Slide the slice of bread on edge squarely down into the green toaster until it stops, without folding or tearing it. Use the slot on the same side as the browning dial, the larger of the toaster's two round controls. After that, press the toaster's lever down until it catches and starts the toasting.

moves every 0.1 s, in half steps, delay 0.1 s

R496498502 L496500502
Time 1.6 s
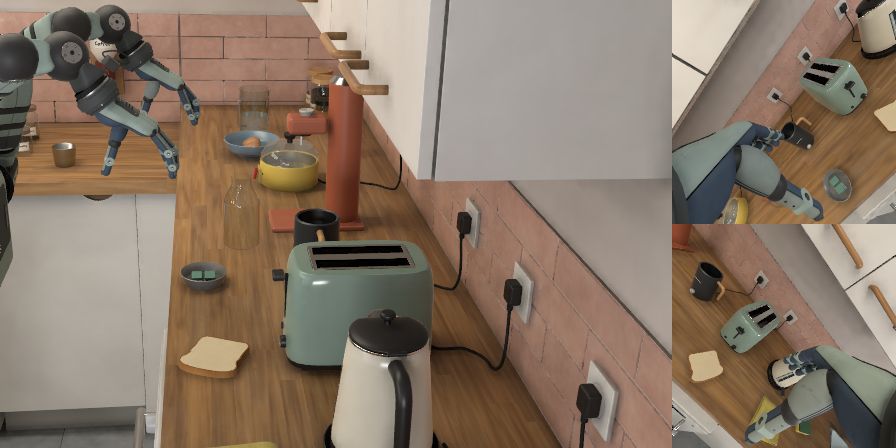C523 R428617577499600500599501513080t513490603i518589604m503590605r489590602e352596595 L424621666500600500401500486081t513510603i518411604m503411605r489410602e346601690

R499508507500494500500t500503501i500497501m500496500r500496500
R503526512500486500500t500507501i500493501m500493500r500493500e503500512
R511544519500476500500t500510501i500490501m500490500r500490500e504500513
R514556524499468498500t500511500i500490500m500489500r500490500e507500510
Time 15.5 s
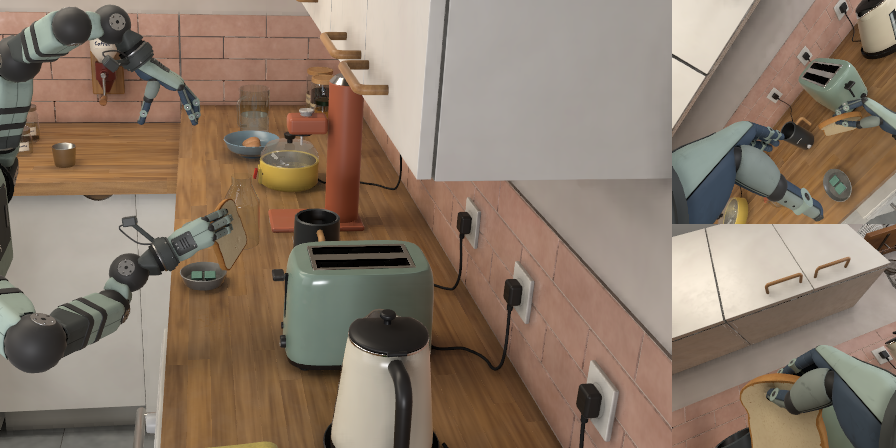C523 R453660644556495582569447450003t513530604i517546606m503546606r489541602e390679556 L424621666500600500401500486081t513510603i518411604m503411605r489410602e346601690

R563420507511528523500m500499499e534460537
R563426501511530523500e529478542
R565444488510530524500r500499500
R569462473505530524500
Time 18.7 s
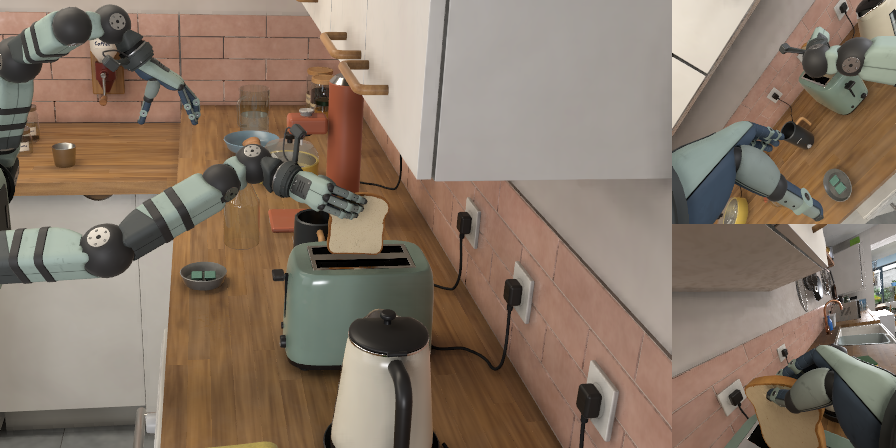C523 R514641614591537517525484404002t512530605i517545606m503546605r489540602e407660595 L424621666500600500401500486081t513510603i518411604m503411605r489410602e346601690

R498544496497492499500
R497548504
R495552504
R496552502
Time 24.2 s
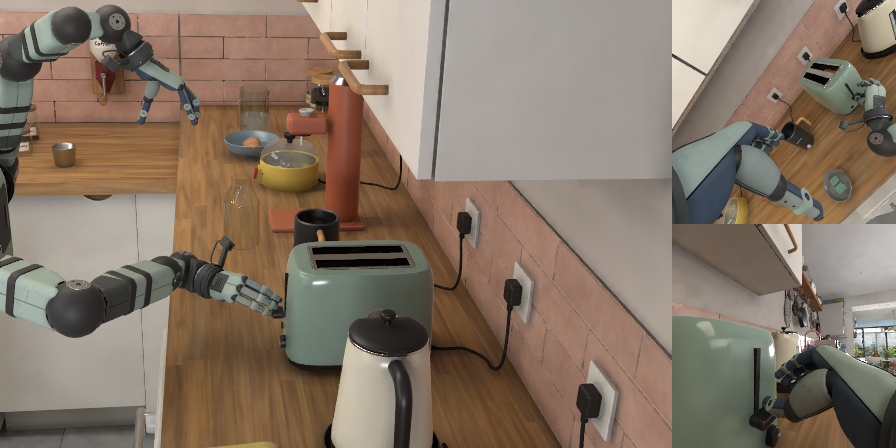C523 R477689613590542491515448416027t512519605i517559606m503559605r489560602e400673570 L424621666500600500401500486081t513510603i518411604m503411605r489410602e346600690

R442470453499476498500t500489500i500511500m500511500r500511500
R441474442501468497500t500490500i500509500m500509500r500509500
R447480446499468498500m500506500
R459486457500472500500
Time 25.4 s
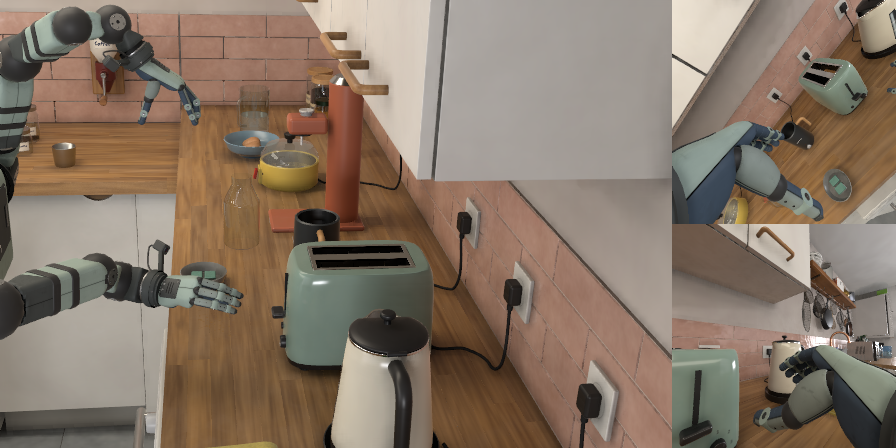C523 R460682597589541518539448424058t512504605i517574606m503574606r489575602e378660544 L424621666500600500401500486081t513510603i518411604m503411605r489410602e346600690

R497496504
hold
R496496502
hold
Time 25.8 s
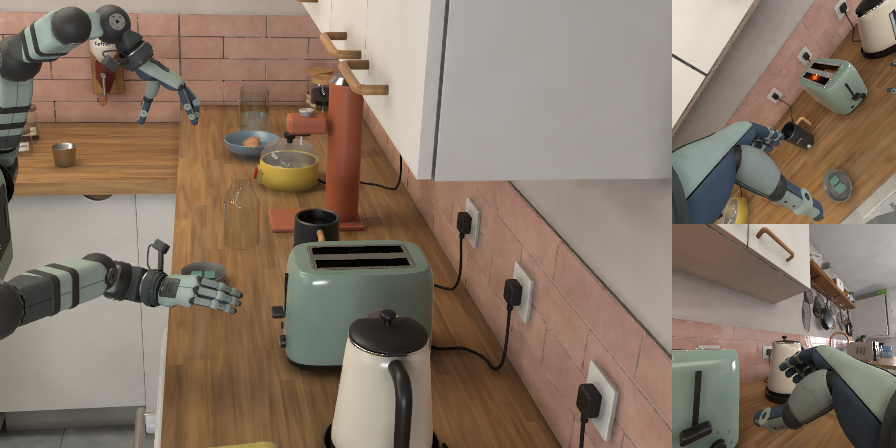C523 R459681597589541518539448424058t512504605i517574606m503574606r489575602e378660544 L424621666500600500401500486081t513510603i518411604m503411605r489410602e346600690

R496496502500498500500
R497498504
hold
hold
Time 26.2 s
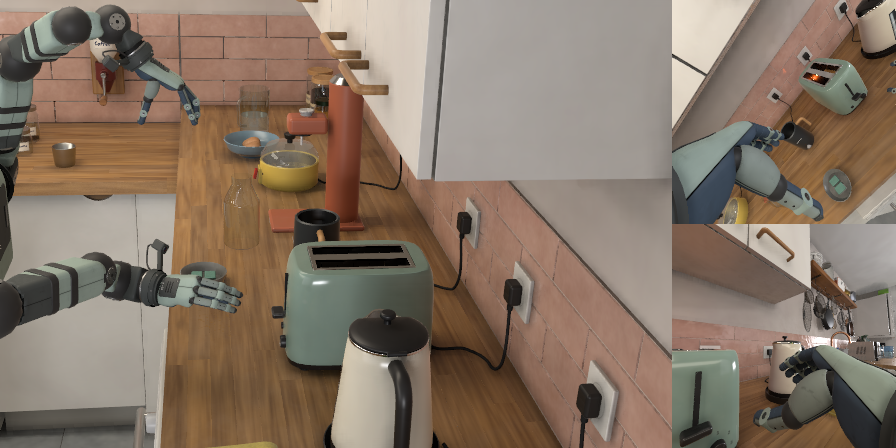C523 R459681597589541519540448424058t512504605i517574606m503574606r489575602e377660544 L424621666500600500401500486081t513510603i518411604m503411605r489410602e346600690

hold
hold
hold
hold
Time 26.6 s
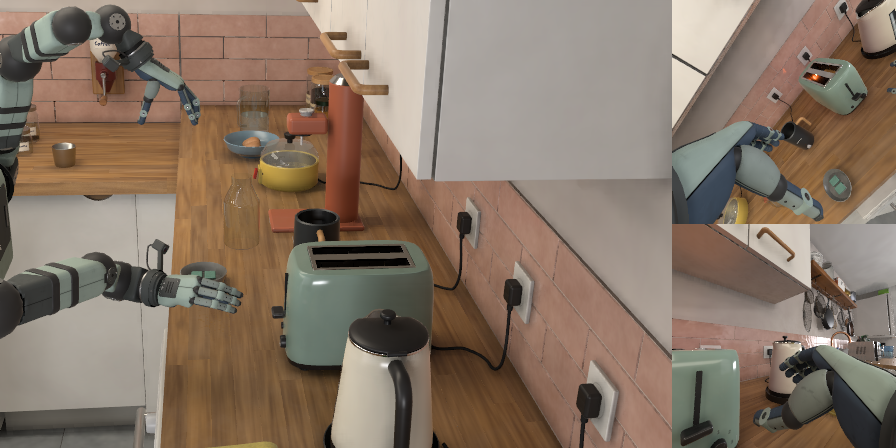C523 R459681597589541519540448424058t512504605i517574606m503574606r489575602e378660544 L424621666500600500401500486081t513510603i518411604m503411605r489410602e346600690

hold
hold
hold
hold
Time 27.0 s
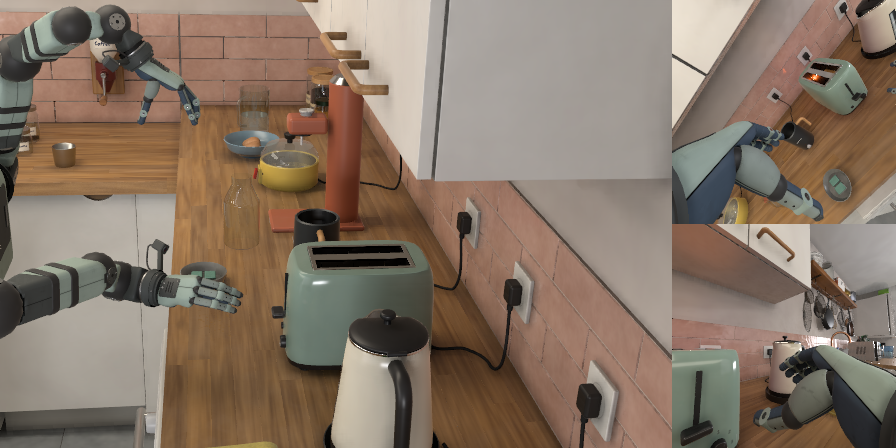C523 R459681597589541519540448424058t512504605i517574606m503574606r489575602e378660544 L424621666500600500401500486081t513510603i518411604m503411605r489410602e346600690

hold
hold
hold
hold
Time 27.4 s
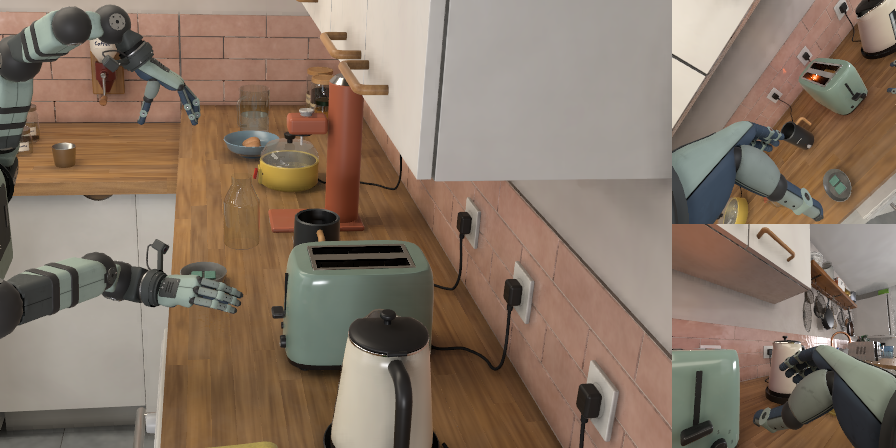C523 R459681597589541519540448424058t512504605i517574606m503574606r489575602e378660544 L424621666500600500401500486081t513510603i518411604m503411605r489410602e346600690

done
